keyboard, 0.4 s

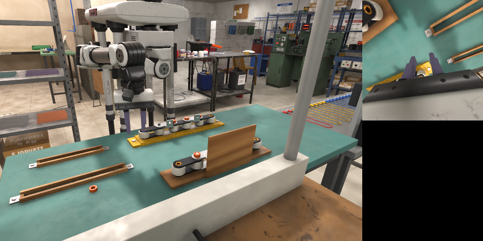R -136 288 625, 0 100 1, -96 0 -27, 34. Base. Camera 399, 1 38 92, 100 -2 0

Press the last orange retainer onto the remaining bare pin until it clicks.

> a44 f5 s78
